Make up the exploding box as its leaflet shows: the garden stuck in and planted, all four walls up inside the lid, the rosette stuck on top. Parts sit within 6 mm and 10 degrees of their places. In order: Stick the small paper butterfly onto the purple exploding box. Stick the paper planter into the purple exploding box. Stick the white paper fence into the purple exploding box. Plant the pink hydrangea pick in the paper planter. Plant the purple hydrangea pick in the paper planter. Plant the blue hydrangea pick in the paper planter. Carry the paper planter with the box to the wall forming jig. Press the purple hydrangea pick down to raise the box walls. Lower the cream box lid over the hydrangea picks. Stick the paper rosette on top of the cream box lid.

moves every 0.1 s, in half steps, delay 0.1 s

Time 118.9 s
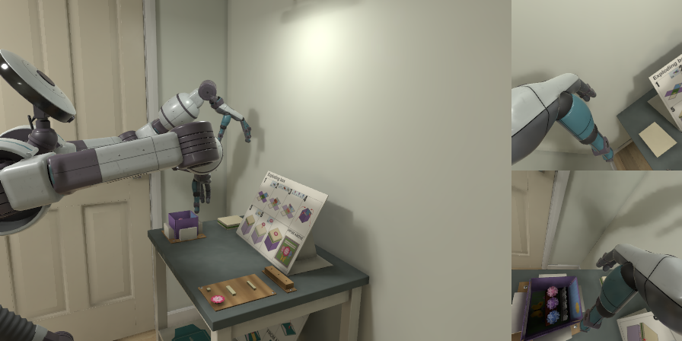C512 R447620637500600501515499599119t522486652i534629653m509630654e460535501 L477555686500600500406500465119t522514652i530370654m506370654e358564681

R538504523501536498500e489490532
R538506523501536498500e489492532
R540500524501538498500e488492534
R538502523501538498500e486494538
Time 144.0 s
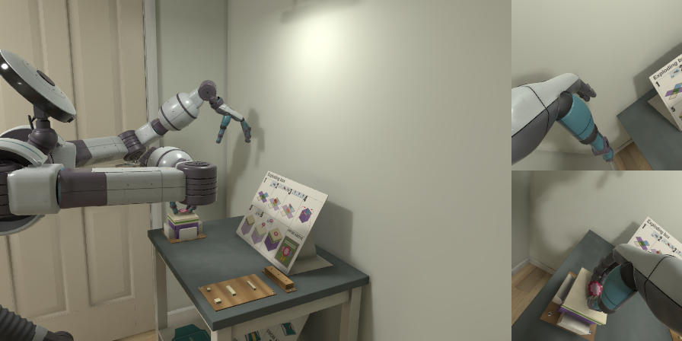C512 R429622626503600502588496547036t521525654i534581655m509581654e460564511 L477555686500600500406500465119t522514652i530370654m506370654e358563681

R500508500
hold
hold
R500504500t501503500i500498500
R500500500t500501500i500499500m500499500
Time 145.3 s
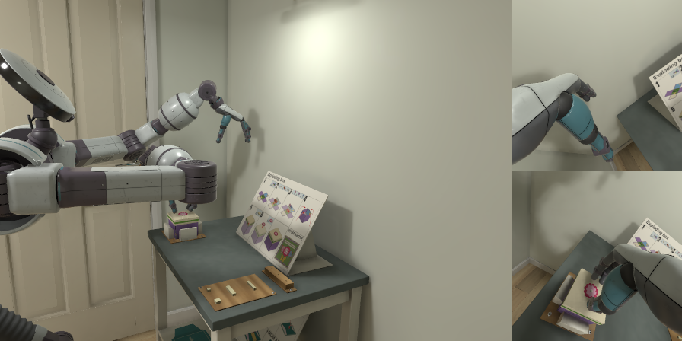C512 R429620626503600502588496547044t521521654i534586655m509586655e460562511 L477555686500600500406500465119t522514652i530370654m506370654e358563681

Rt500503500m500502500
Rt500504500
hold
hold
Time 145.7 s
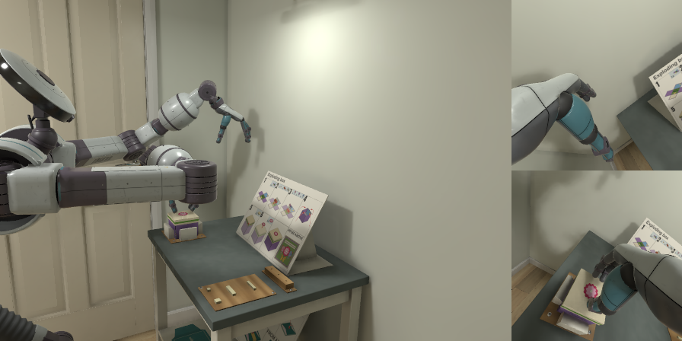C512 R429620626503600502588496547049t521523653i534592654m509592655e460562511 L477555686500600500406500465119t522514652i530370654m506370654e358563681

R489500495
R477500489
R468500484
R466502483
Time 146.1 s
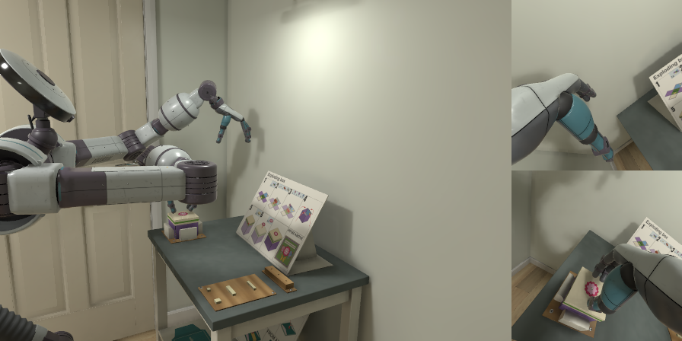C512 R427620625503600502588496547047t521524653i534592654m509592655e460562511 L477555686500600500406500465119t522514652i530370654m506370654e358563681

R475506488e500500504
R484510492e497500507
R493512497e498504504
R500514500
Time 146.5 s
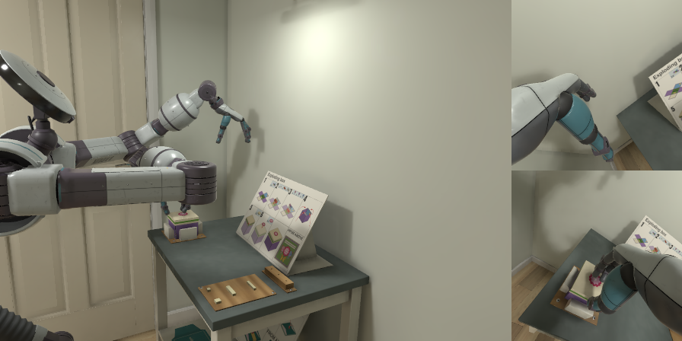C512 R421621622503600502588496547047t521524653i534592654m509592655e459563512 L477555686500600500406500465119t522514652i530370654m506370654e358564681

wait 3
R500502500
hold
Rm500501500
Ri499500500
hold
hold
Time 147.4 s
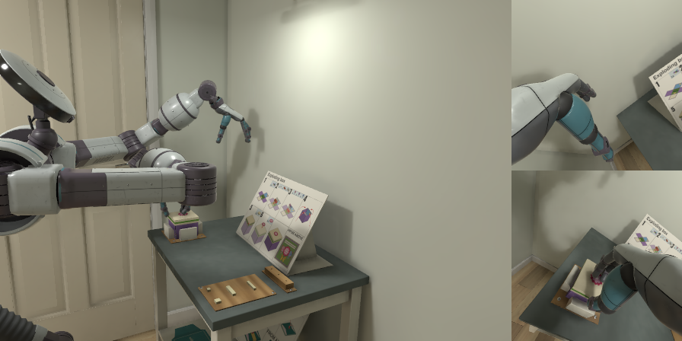C512 R420623622503600502588496547047t521524653i534592654m509591654e459564512 L477555686500600500406500465119t522514652i530370654m506370654e358563681

R500504500
R500506500
Ri500500501
Rm500501501
hold
Ri501500500
hold
Rm501501501
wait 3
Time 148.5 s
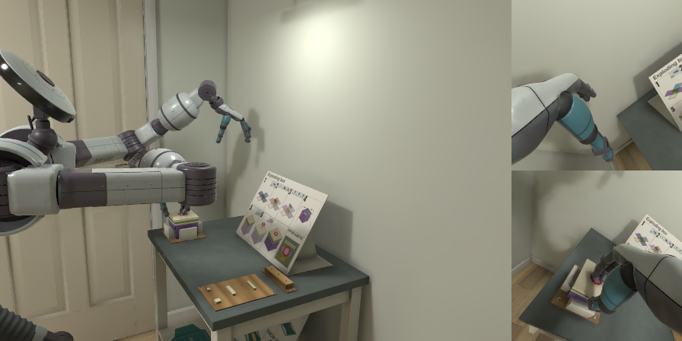C512 R420623622504600502588496547047t521524654i534592655m509591655e459564512 L477555686500600500406500465119t522514652i530370654m506370654e358563681

R500486500t500497500i500503500m500504501
R500466500t500494500i500507500m500509501
R496446498t500491500i500510500m500510500e499468502
R488432497t500489500i499510500m500510499e498458504
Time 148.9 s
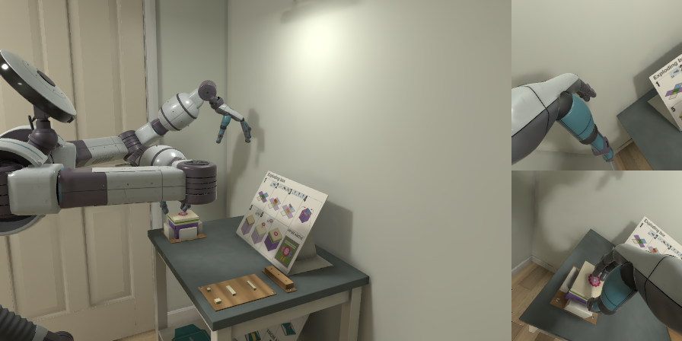C512 R420618622503600502588496547056t521521653i534596655m510598656e459563512 L477555686500600500406500465119t522514652i530370654m506370654e358563681

R472424489t500489500i499510500m499509499e497450507
R459424484e489418513
R451426483e485386513
R449428482m500501500e480390508
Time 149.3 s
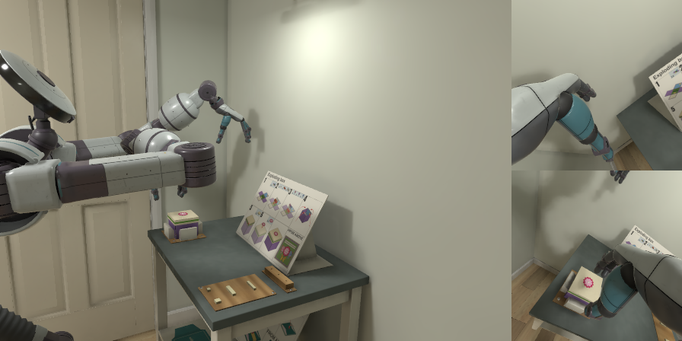C512 R414602619503600502588496547078t521509654i533607655m509608655e459550513 L478555686500600500406500465119t522514652i530370654m506370654e358564681

R460446485e483430507
R476466490e485446504
R490486497e489468504
hold
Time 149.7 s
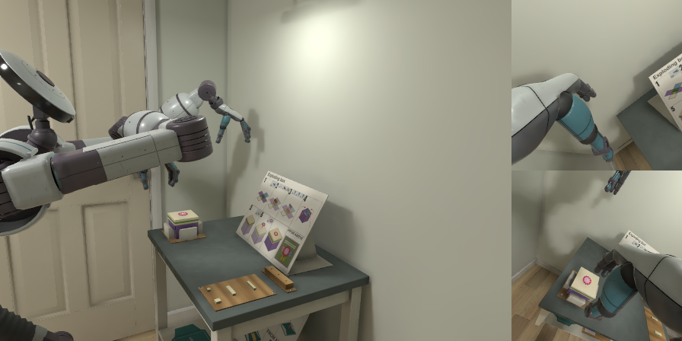C512 R406591616503600502588496547079t521508653i533608655m509608655e455532515 L477555686500600500406500465119t522514652i530370654m506370654e358564681

R500500500
hold
hold
hold
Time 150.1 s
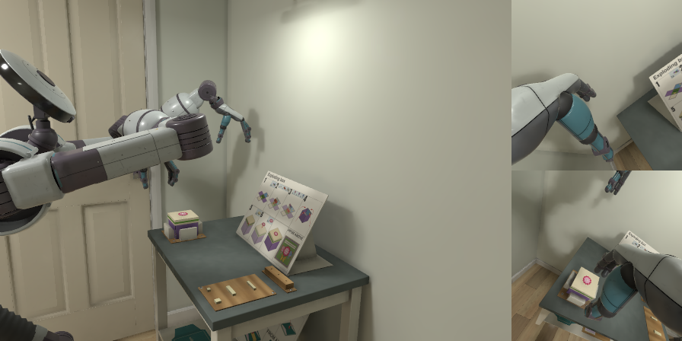C512 R406591616503600502588496547079t521508653i533608655m509608655e455530515 L477555686500600500406500465119t522514652i530370654m506370654e358563681

hold
hold
hold
hold
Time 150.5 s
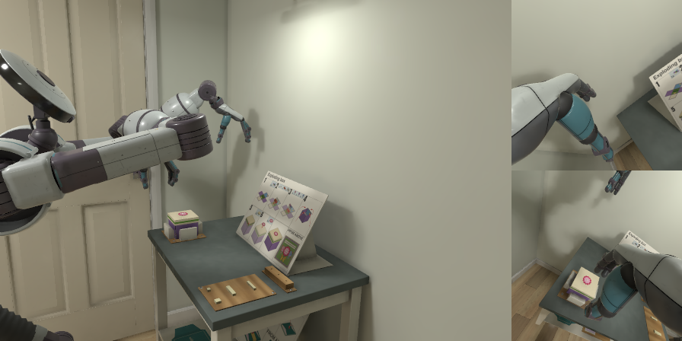C512 R406591616503600502588497547079t521508653i533608655m509608655e455531515 L477555686500600500406500465119t522514652i530370654m506370654e358563681

hold
hold
hold
hold
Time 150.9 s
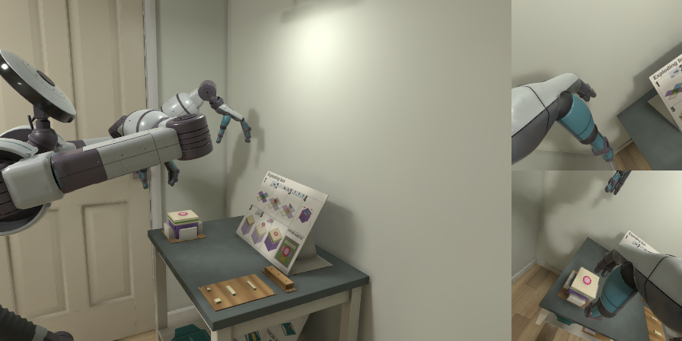C512 R406591616503600502588497547079t521508653i533608655m509608655e455531515 L477555686500600500406500465119t522514652i530370654m506370654e358563681

done
